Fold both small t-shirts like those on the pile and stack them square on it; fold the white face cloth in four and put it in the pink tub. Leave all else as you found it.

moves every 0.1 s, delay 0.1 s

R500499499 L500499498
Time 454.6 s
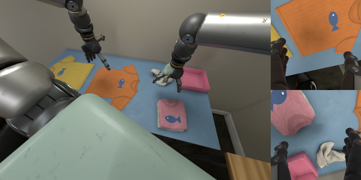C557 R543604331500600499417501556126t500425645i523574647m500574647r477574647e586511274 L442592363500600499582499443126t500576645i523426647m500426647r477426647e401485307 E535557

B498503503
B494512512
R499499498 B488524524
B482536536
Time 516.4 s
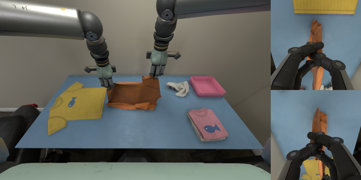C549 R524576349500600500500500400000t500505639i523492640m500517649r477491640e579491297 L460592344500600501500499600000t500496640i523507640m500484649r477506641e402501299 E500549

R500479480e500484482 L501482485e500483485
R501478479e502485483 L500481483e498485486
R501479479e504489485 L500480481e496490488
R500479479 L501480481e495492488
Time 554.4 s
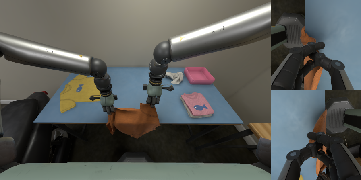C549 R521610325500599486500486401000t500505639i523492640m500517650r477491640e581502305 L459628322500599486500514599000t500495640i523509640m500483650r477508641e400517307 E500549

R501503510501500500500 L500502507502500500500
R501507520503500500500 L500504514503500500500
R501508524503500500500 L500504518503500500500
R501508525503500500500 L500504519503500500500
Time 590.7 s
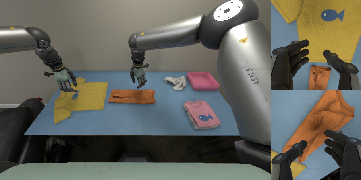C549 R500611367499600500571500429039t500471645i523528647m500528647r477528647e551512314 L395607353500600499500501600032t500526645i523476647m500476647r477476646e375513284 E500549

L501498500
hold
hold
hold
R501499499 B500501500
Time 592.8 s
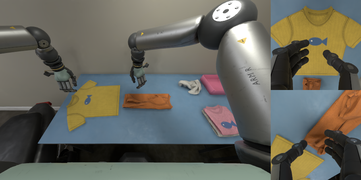C549 R500611367500600499571500429039t500471645i523528647m500528647r477528647e551512314 L395607353500600499500501600032t500526645i523476647m500476647r477476646e376513284 E500549

hold
hold
R498501497500494500500
R494504494500487499500
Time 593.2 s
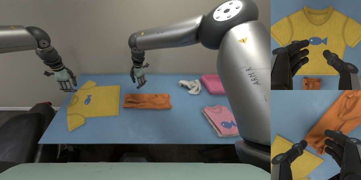C549 R500611367499600500571500430039t500471645i523528647m500528647r477528647e551512315 L395606353500600500500500600032t500526645i523476647m500476647r477476646e375513284 E500549

R491506492500485499500
R490506490500485499500
R489507489500485499500
R487509488500485499500
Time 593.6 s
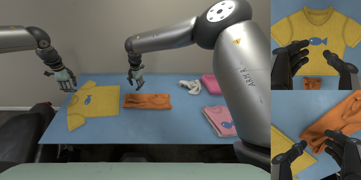C549 R496614364501600499585498448039t500471645i523528647m500528647r477528647e547512314 L395607353500600499500501600032t500526645i523476647m500476647r477476646e376513284 E500549

R486510488500486499500
R485510487500486499500
R486509488500486500500e489510503
R487509488500485500500e490511503
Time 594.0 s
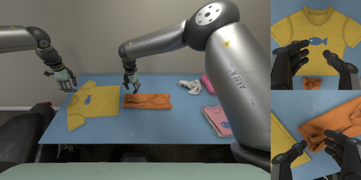C549 R489619359503600499595497468039t500471645i523528647m500528647r477528647e542513314 L395607353500600499500501600032t500526645i523476647m500476647r477476646e376513284 E500549

R489509489500485499500e489511502
R489508489500486499500e489511502
R491505492500486499500e490508501
R494503494500487499500e492506500
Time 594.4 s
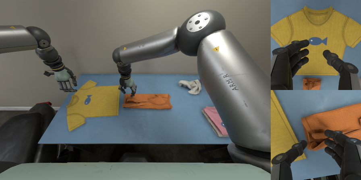C549 R484623355504600500599496490039t500471645i523528647m500528647r477528647e538517314 L395606353500600499500501600032t500526645i523476647m500476647r477476646e376513284 E500549

R497502496500491500500
hold
hold
hold
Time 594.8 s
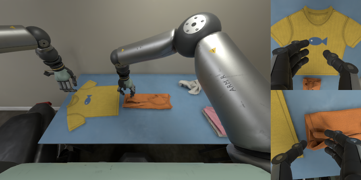C549 R483624354505600500600495500039t500471645i523528647m500528647r477528647e537518315 L395606353500600499500501600032t500526645i523476647m500476647r477476646e376513284 E500549

hold
R501502498
R500505498
R500507498
R500509498
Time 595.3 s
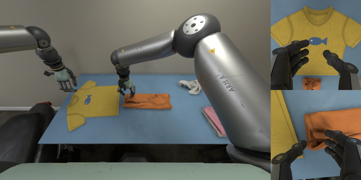C549 R482625354505600500600495500039t500471645i523528647m500528647r477528647e536518315 L395606353500600499500501600032t500526645i523476647m500476647r477476646e376513284 E500549

R500512497
R500513497e497516505
R500513498e498519506
R500513498e496516504
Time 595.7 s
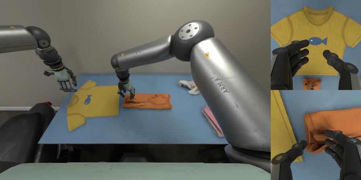C549 R482630353505600500600495500039t500471645i523528647m500528647r477528647e536522316 L395606353500600499500501600032t500526645i523476647m500476647r477476646e376513284 E500549

R499513497500500500500e494512502
R499512497e494512502
R499511498e496512502
R500510498e496513502
